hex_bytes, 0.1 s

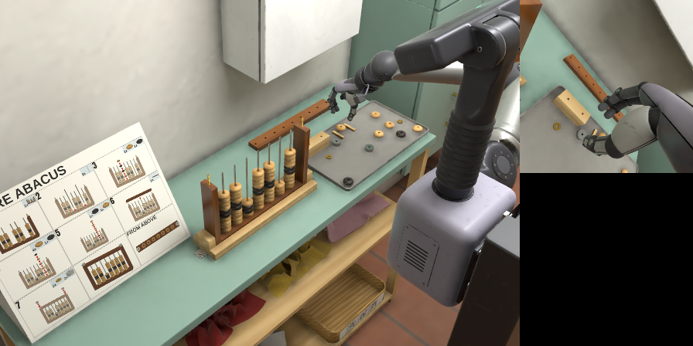R 209 919 1267, 0 100 0, -70 0 72, 36, tips 12 15 105, 20 64 105, 5 63 105, -9 34 56. Base. Camera 1086, 0 66 75, 100 0 0

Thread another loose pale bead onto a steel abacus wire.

7077F28AE8008008008E8800800800800800800800800800800800800800800800
